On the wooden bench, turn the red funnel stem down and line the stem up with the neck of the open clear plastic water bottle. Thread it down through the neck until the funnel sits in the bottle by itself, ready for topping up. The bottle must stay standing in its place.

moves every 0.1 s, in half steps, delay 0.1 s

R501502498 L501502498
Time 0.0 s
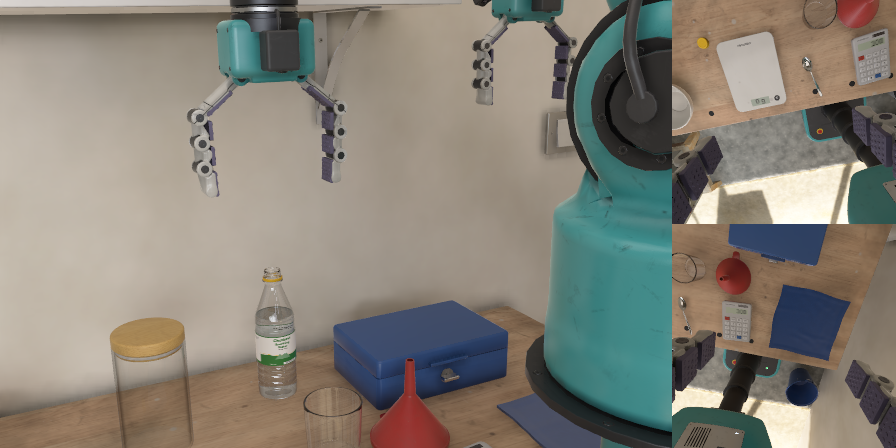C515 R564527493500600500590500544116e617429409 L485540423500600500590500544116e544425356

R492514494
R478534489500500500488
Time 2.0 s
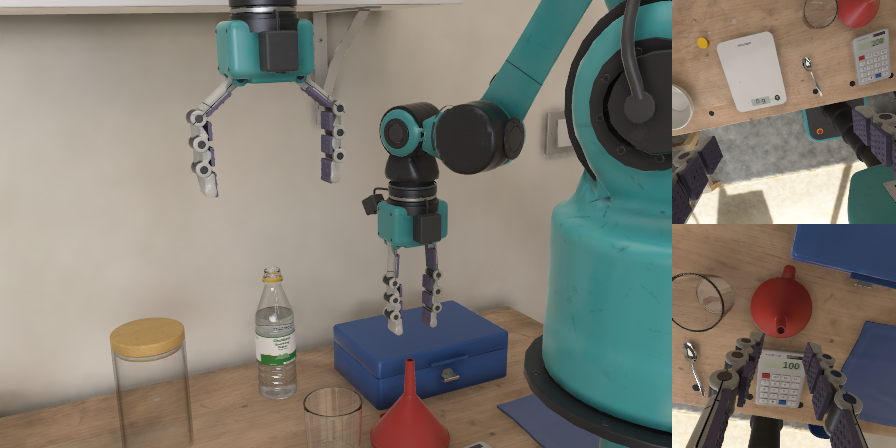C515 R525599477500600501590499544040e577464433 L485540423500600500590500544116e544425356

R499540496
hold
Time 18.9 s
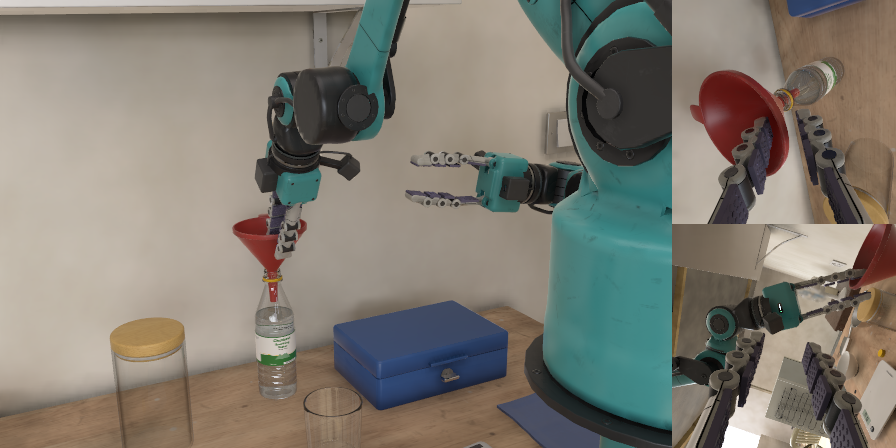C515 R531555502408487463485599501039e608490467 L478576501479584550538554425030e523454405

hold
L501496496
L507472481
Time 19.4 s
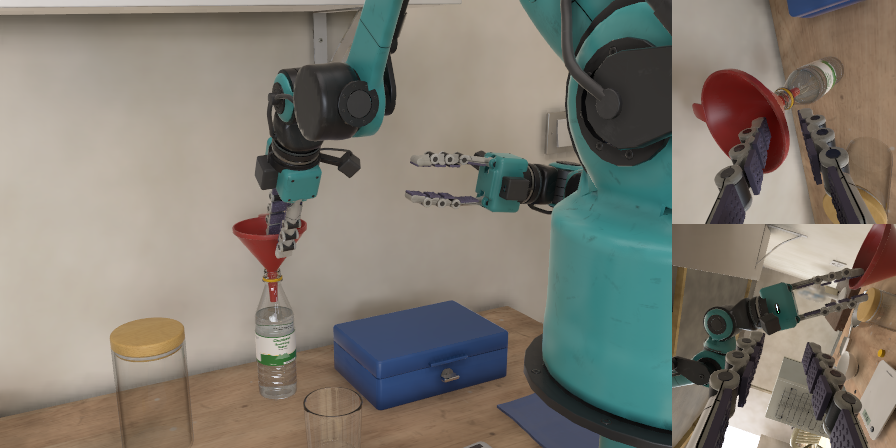C515 R531555502408487463485599501039e608490467 L479574500480584550538554425030e523453404

L527402437500500500540
L525404439500500500540
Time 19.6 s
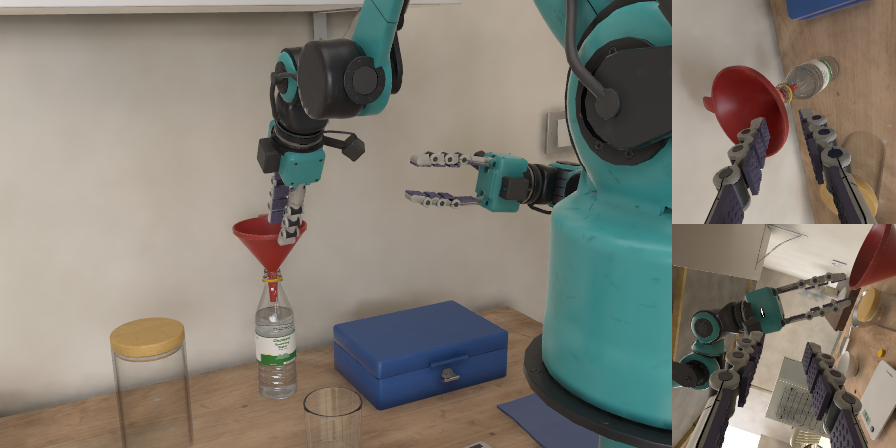C515 R531555502408486463485599501039e608490467 L480566495480584550538554425040e526448400

L521416447500500500540
L516434459501500502540
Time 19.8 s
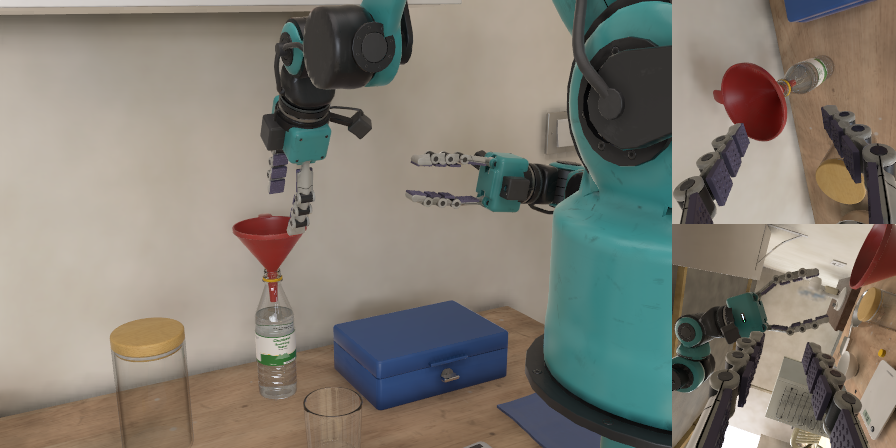C515 R531555502408486463485599502039e608490467 L482558490480584550538554425076e529442393

L513452470501500502532
L507472481
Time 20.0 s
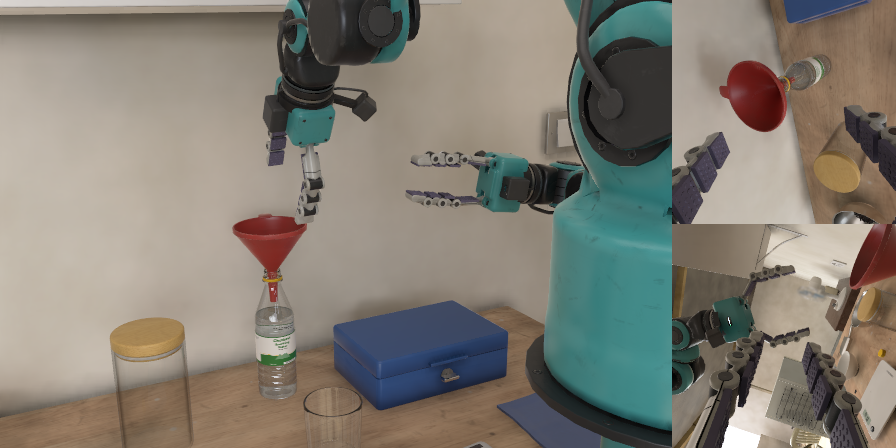C515 R531555502408486463485599501039e608490467 L484553487479584550538554425116e532438387

hold
hold
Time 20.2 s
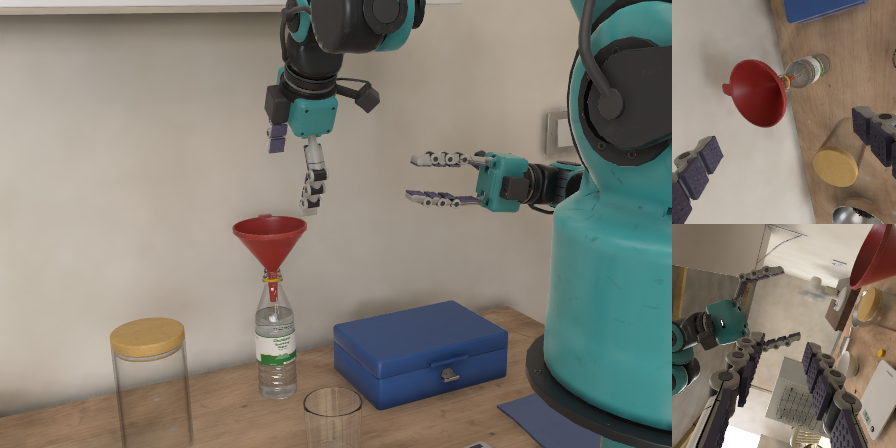C515 R531555502408487463485599501039e608490467 L484551486479584550538554425116e533436384

hold
hold
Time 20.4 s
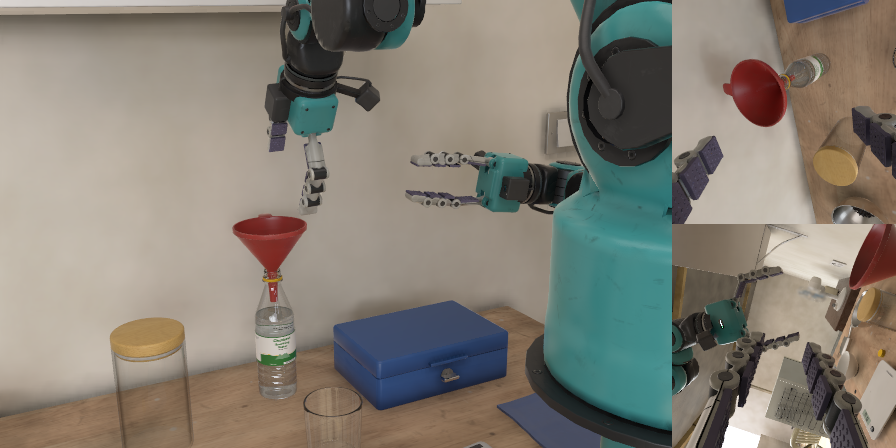C515 R531555502408487463485599501039e608490467 L484551486479584550538554425116e533435384

hold
hold
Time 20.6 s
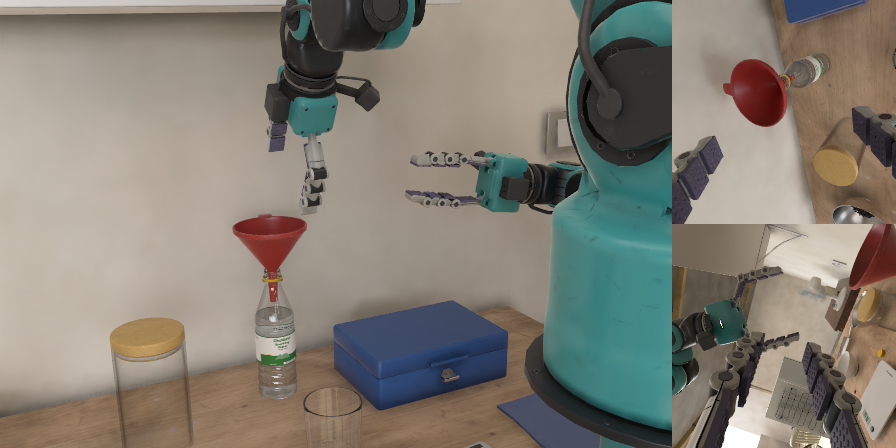C515 R531555502408487463485599501039e608490467 L484551486479584550538554425116e533435384

hold
hold
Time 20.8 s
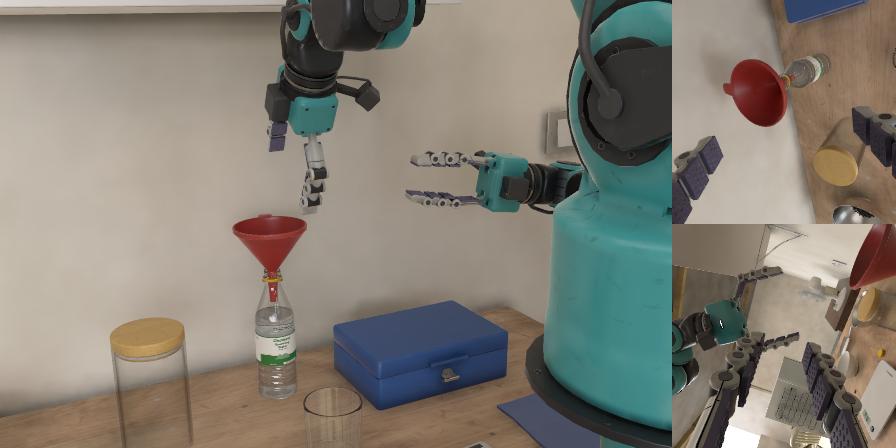C515 R531555502408487463485599501039e608490467 L484551486479584550538554425116e533435384

hold
hold
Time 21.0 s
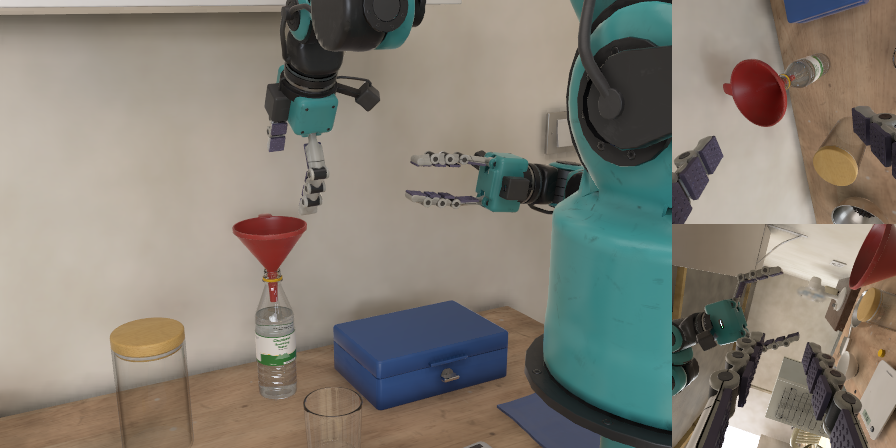C515 R531555502408487463485599501039e608490467 L484551486479584550538554425116e533435384

hold
hold
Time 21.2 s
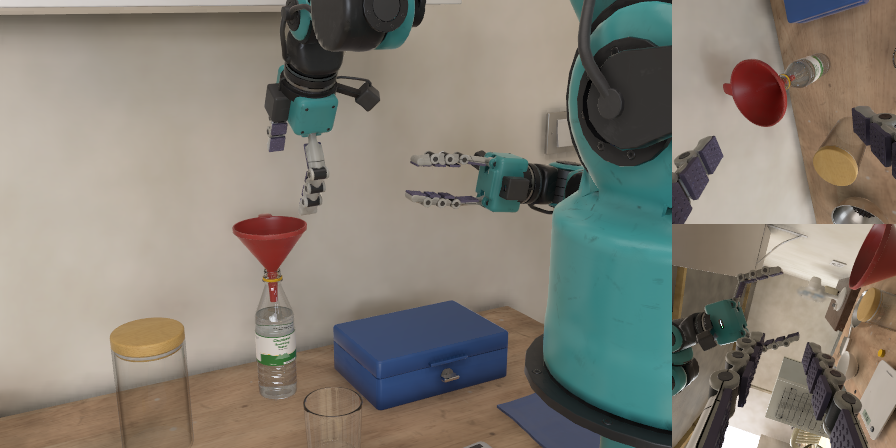C515 R531555502408487463485599501039e608490467 L484551486479584550538554425116e533435384

done
